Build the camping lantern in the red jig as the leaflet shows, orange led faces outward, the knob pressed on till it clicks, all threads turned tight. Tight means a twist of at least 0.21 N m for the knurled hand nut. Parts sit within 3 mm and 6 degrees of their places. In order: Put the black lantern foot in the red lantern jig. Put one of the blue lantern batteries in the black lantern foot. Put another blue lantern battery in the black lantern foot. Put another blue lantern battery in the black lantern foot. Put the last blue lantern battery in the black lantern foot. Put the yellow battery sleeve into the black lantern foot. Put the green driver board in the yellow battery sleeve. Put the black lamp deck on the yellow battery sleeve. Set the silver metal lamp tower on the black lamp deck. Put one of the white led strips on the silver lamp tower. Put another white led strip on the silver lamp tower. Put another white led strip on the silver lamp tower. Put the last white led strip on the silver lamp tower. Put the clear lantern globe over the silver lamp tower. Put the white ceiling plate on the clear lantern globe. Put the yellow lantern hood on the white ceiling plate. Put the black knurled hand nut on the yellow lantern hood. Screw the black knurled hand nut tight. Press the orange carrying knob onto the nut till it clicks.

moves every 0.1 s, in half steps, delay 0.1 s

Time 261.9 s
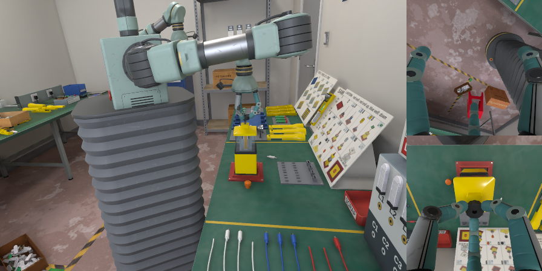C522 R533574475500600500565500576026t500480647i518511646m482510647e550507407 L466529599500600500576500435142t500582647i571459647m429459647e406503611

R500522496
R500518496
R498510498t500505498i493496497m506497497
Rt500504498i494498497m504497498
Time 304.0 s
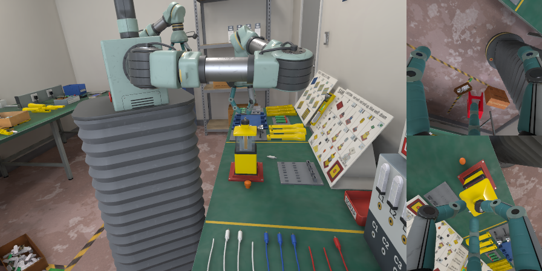C522 R532568466500600500472500596027t500477646i518510646m481511646e549526400 L466529599500600500576500435142t500582647i571459647m429459647e406504611

R490626423500548500500
R492634439500540500500m499500500
R493640453500534500500
R494642463500528498500
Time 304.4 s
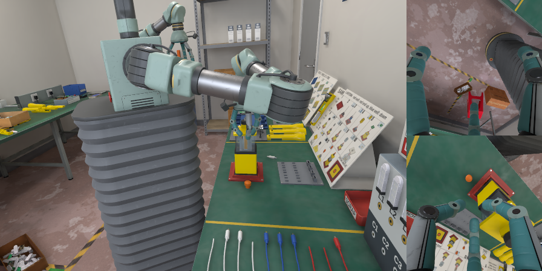C522 R531587453500600500502500600032t500476647i521512647m479512647e542541384 L466528599500600500576500435142t500582647i571459647m429459647e406504611

R495636473500522498500
R496622481500516498500
R497594488500510500500
R497568494500506500500
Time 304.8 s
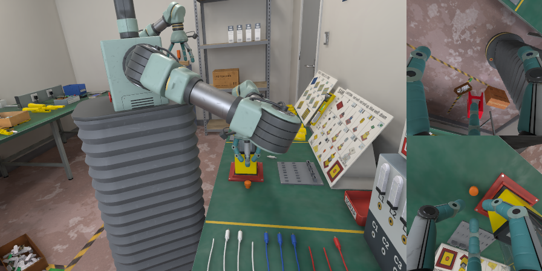C522 R530610448500600500516500599032t500476647i521512647m479512647e533554378 L466529599500600500576500435142t500582647i571459647m429459647e406504611

R498538498
hold
hold
R498498498
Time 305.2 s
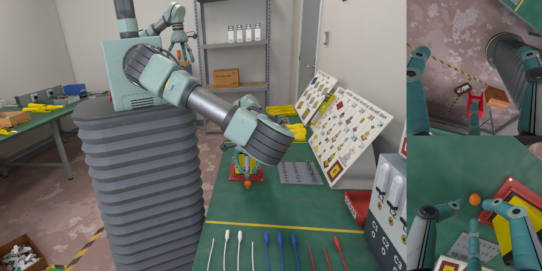C522 R530619447500600500519500598033t500476647i521512647m479512647e530559377 L466529599500600500576500435142t500582647i571459647m429459647e406504611

hold
hold
R500514498
R500532500
R500550502
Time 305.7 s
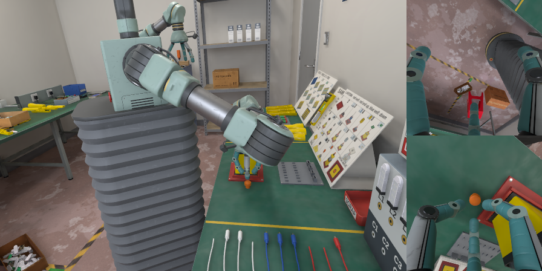C522 R530621447500600500519500598033t500476647i521512647m479512647e530560377 L466529599500600500576500435142t500582647i571459647m429459647e406504611

R500554502
R498548500
R500538498502500498500
R498522498
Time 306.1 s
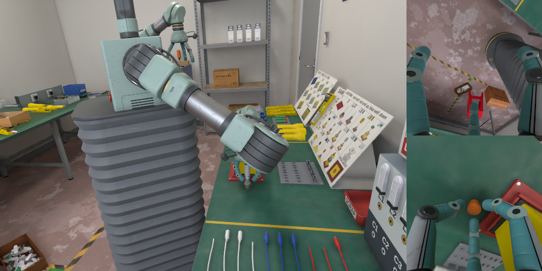C522 R530628448500600500519500598033t500476647i521512647m479512647e528564378 L466529599500600500576500435142t500582647i571459647m429459647e406504611

hold
hold
Rt500505500i496498500m504498500
Ri495497500
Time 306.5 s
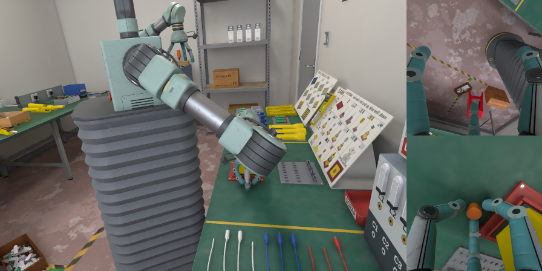C522 R530632448500600500519500598032t500476647i521512647m479512647e527566377 L466529599500600500576500435142t500582647i571459647m429459647e406504611

Rt500505500m504498500
Rt500505500i495497500m504498500
Rt500505500i495497500m504498500
Rt500500499i499500500m504497500
Rt500504498i495497497m504498498
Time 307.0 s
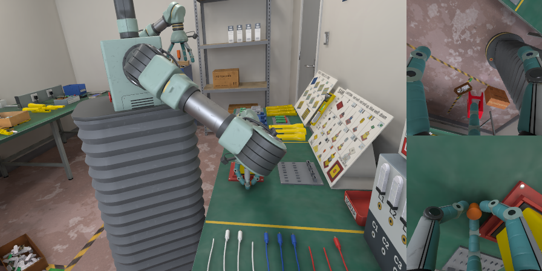C522 R530631448500600500519500598022t500481647i516509648m483510647e526566377 L466529599500600500576500435142t500582647i571459647m429459647e406504611

Rt500508496i490494494m509495495
Rt500511495i486492492m512493493
Rt500509497i489494495m509495495
Ri490494495
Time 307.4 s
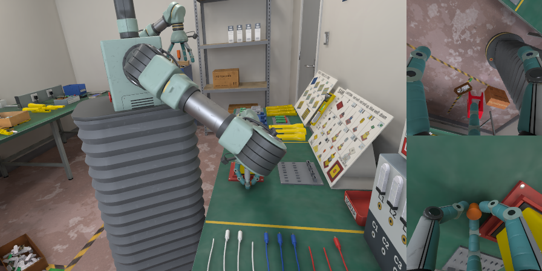C522 R531632448500600500519500598020t500482647i515509647m484509646e526566377 L466529599500600500576500435142t500582647i571459647m429459647e406504611

Rt500508497
Ri490493495
hold
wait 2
R500478498
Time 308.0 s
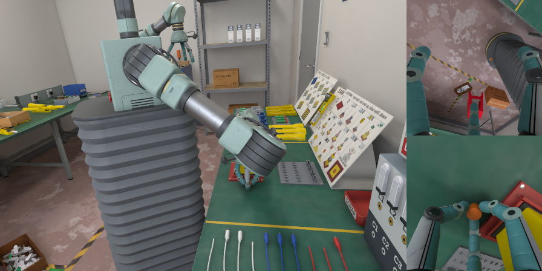C522 R530632448500600500519500598020t500482647i515509647m484509646e526566377 L466529599500600500576500435142t500582647i571459647m429459647e406504611

R500454498
R500420500500498500500
R498396504
R499374508500496500500
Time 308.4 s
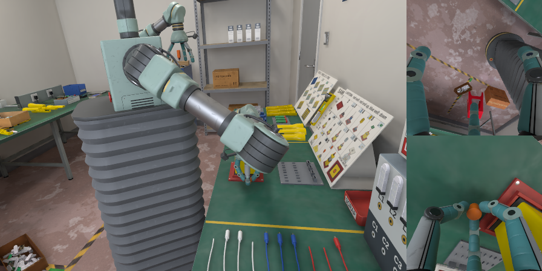C522 R531626448501600501519499598020t500482647i515509647m484509646e528563377 L466529599500600500576500435142t500582647i571459647m429459647e406504611

R501360512500494500500t500509496m510494495e550424519
R504352519500492500500t500510495i488492493m511493494
R503350524500492502500t500511495i487491493m513493494
R505354531500490502500i486491492m513492493
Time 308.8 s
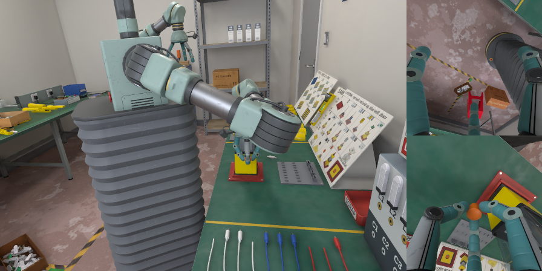C522 R531604450501600501516499599020t500482647i515509647m484509646e536552380 L466529599500600500576500435142t500582647i571459647m429459647e406504611

R506356539500490502500
R509360549500488500500
R512364562500486500500
R516378578500482500500
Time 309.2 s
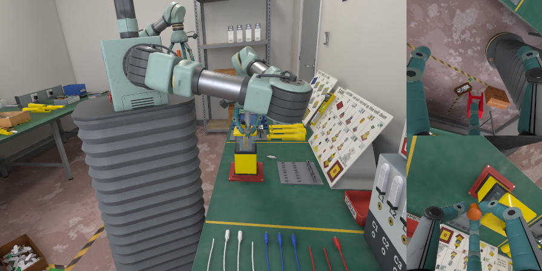C522 R532580456500600501510499599019t500483647i515509647m484509646e544538389 L466529599500600500576500435142t500582647i571459647m429459647e406504611

R516398592500480500500t500508496i490494495m509495495
R516452592500478500500
R514506578500480500500
R511542549500484500500m510494495
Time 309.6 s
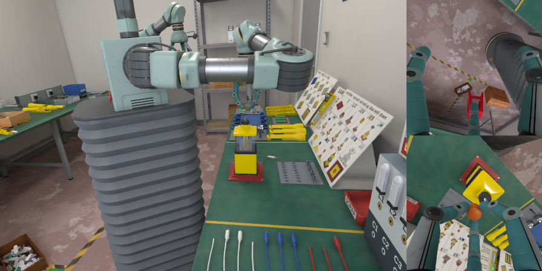C522 R535563471500600501499499600020t500482646i515509647m484509646e550524405 L466529599500600500576500435142t500582647i571459647m429459647e406504611

R506548523
R501532506
hold
hold
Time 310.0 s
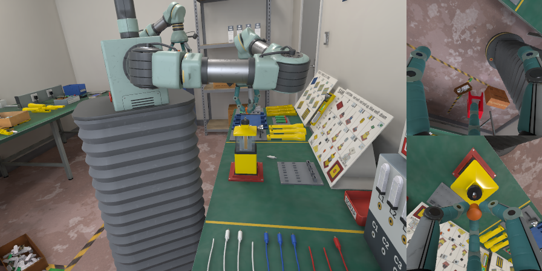C522 R536570477500600500492500600020t500482646i515509647m484509646e551528411 L467529599500600500576500435142t500582647i571459647m429459647e406504610

hold
hold
hold
R487500489
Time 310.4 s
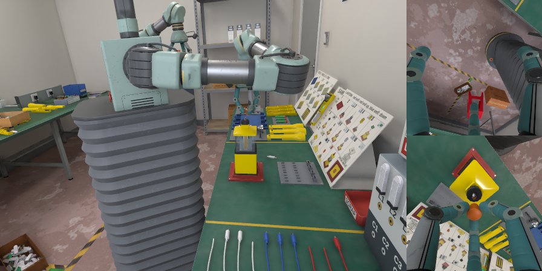C522 R536570478500600500492500600020t500482646i515509647m484509646e551529411 L466529599500600500576500435142t500582647i571459647m429459647e406504610

R478500484
R476504481
R483508488
R491512493
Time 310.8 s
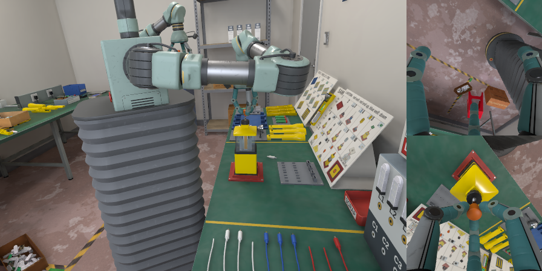C522 R534570476500600501492499600020t500482646i515509647m484509646e551529410 L466529599500600500576500435142t500582647i571459647m429459647e406504611

R496512496
hold
hold
hold
